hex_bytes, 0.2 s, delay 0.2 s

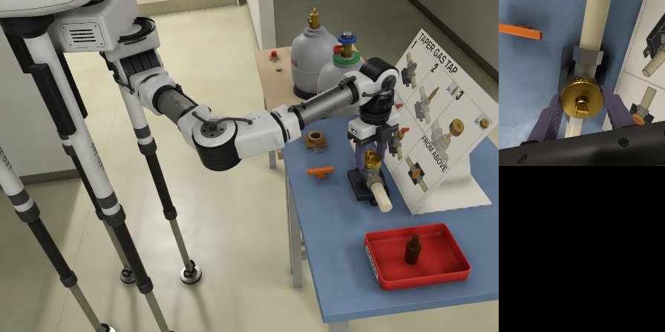R 227 693 814, 1 100 0, 88 0 48, 51. Base. Camera 784, -6 64 76, 100 10 0

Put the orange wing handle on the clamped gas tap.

8008008008008008006AA800800800
